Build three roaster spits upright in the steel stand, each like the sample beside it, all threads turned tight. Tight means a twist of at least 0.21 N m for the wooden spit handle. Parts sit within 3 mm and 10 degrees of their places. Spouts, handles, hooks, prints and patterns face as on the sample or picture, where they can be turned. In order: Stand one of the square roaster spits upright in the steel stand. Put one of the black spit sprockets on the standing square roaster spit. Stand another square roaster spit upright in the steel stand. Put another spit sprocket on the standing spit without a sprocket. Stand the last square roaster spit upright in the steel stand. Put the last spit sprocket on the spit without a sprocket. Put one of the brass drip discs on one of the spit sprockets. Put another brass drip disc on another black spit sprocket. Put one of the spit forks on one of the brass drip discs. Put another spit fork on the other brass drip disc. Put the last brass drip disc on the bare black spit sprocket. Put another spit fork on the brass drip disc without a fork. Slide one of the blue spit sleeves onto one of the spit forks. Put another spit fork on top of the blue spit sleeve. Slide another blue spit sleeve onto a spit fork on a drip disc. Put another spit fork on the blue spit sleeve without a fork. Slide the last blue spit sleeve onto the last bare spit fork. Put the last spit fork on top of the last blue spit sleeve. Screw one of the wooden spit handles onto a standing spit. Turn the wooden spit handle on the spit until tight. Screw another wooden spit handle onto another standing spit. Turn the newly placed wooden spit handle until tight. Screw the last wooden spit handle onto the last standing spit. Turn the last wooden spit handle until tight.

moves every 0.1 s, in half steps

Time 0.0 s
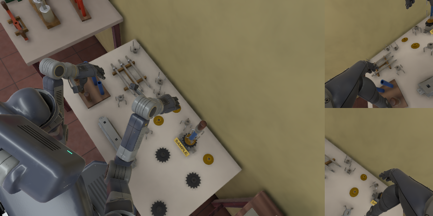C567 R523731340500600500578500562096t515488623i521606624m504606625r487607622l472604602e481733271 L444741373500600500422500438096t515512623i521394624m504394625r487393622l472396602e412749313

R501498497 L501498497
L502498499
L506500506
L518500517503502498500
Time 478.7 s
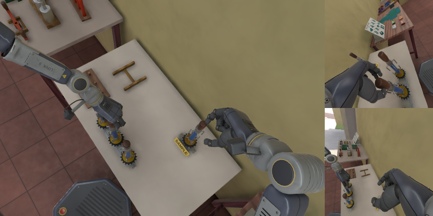C567 R544637287457590505512500599023t515520624i515574625m507543574r490540566l478539560e557639198 L472721320500600500411500545035t515478624i524428626m506429625r490460566l478461560e396615345

Lm500505500
Lt500495500i500506500m500505500
Lt500501500i500506500m500505500
Li500506500m500505500
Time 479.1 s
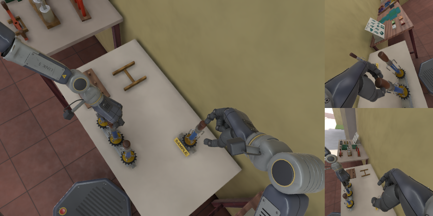C567 R544637287457590505512500599023t515520624i515574625m507543574r490540566l478539560e557639198 L472721320500600500411500545026t515475625i524435626m506434625r490460566l478461560e396615345

Li499501500m500505500
Lt500496499i499502499m500501499
Lt502480495i498509497m500506497r500500498l501499498
Lt503467489i498516495m499513494r500500497
Lt504462484i497520492m499517491r500500497l501500497
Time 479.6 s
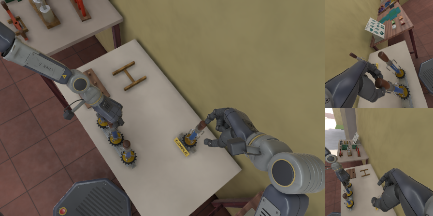C567 R544637287457590505512500599023t515520624i515574625m507543574r490540566l478539560e557639198 L472721320500600500411500545022t515474624i524438625m506437625r490460564l479460558e396615345

Lt503471490i498516494m499514494r500500497l501500497
Lt503474492i497515495m500512495r500500497
Lt503474491r500500497l500500498
Li497514495r500500497l500500498
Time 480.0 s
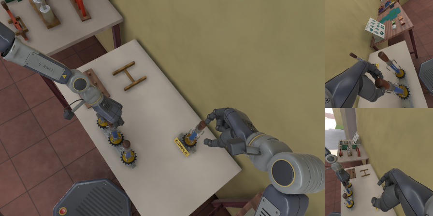C567 R544637287457590505512500599023t515520624i515574625m507543574r490540566l478539560e557639198 L472721320500600500411500545021t514474624i524438626m506437625r490460561l479461555e396615345

hold
Lr500499497l500499498
hold
hold
Lr500499499l500499499
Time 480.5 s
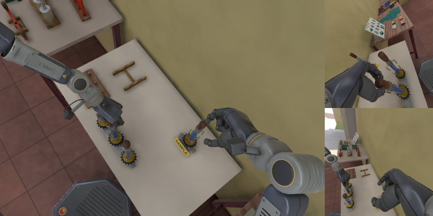C567 R544637287457590505512500599023t515520624i515574625m507543574r490540566l478539560e557639198 L472721320500600500411500545021t515474624i524438626m506437625r490459557l478460552e396615345

hold
L497498499500506500500
L497498499500516500500r499499499l500499499
L498498501500526500500
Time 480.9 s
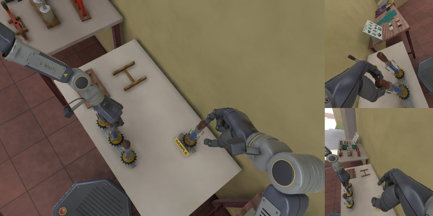C567 R544637287457590505512500599023t515520624i515574625m507543574r490540566l478539560e557639198 L472721320500600500415500553021t516474624i524438626m506437625r490458556l478458551e396616345

L497498499500534500500
L497500499500532500500t501471489i497517493m500513494r500499500
L497498499500526500500t500467487i497519492m499514493
L497498499500518500500t499464484i497521491m499515492
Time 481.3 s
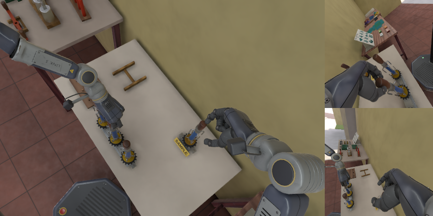C567 R544637287457590505512500599023t515520624i515574625m507543574r490540566l478539560e557639198 L472721320500600500428500570020t520473624i524438625m505438625r490457556l478458551e396620345

hold
Lt497464485
Lt497465485m501516493
hold
hold
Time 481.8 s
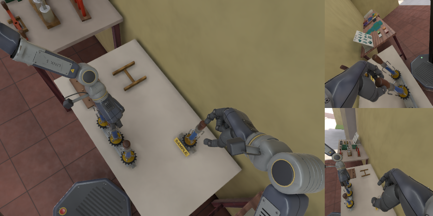C567 R544637287457590505512500599023t515520624i515574625m507543574r490540566l478539560e557639198 L472721320500600500429500571019t520473624i527439625m505438625r490457556l478458551e396621345

L497498499500500500500t497476492i496513495m500511495
L496498499t499494499i499503499m500503499
L496498499500500500500t500501500i500499500m500499500
Lt500502500i500498500m500498500
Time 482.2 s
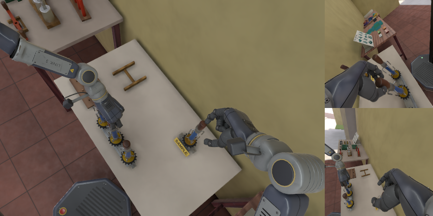C567 R544637287457590505512500599023t515520624i515574625m507543574r490540566l478539560e557639198 L472720320500600500429500570023t520475624i527437625m505436625r490457556l478458551e396621345

Lt500503500i500497500m500497500
L497500499500494500500t499504500i500494500m500495500r500500501l500500501
L497500499500476500500t497506500i498491500m500491500r500502503l500502503
L497500499500456500500t496503500m501493500r500503504l501502505
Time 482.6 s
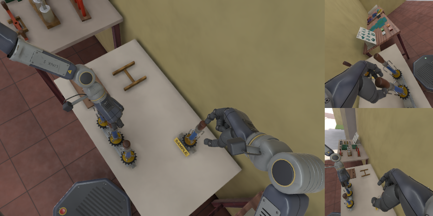C567 R544637287457590505512500599023t515520624i515574625m507543574r490540566l478539560e557639198 L472721320500600500420500560036t518480624i526429625m505429625r490458558l478459553e395619345

L497498499500448500500i498497500m501497500r500503504l501501503
L497498499500450500500r500501506l501502503
L497498499500460500500t499499500i499500500l501502503
L497498499502472499500
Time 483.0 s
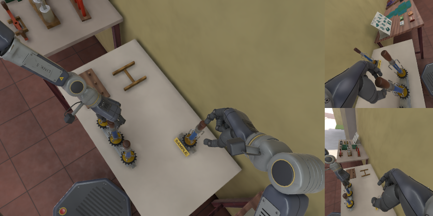C567 R544637287457590505512500599023t515520624i515574625m507543574r490540566l478539560e557639198 L471720320500600500405500530037t516480624i524427625m506427625r490460565l479462557e398612345

L499500498502484499500r500500502l500500502
Lr500499501
hold
Ll500500501
hold
L497498499
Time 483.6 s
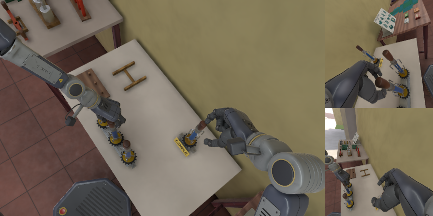C567 R544637287457590505512500599023t515520624i515574625m507543574r490540566l478539560e557639198 L472721320500600500403500526037t515479624i524427625m506427625r490459566l478461559e400610344

L497498499
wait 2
Lt500496500i500505500m500505500
hold
Lt500496500i500505500m500505500
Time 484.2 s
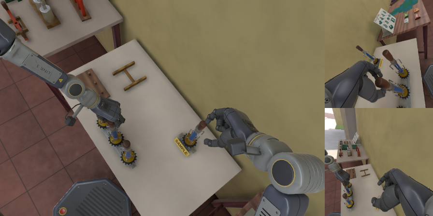C567 R544637287457590505512500599023t515520624i515574625m507543574r490540566l478539560e557639198 L472720320500600500403500526029t516476624i524432625m506432625r490459566l478461560e400610344

Lt499496500i500505500m500505500
Li500505500m500505500
Lt500499500i500503500m500501500
Lt501494499i499502499m500502499
Lt501487497i499505498m500505498r500500497l501499498
Lt502483495i499508497m500508496l501499497
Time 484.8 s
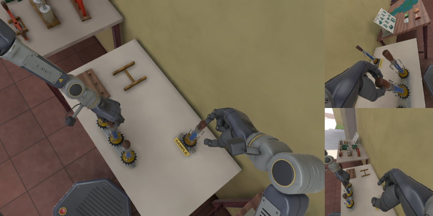C567 R544637287457590505512500599023t515520624i515574625m507543574r490540566l478539560e557639198 L472720320500600500403500526024t515473624i524435625m506435625r490459565l478461559e400610344

Li499508498m500508497r500500497
L497498499t501484496i498509498m500509497r500500497l501500498
Lr500500497l501500498
L497498499500498500500r500500497l500500498
L497498499500494500500
